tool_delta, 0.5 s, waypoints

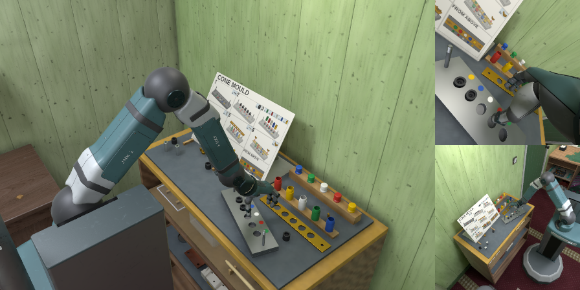R 120 979 961, 1 100 0, 86 -1 50, 68, tips 15 7 125, 24 89 126, 6 90 125. Base. Camera 1918, -1 60 80, 100 1 0

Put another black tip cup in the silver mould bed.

R402531519501500520470t500515500i500485500m500484500 B500500500
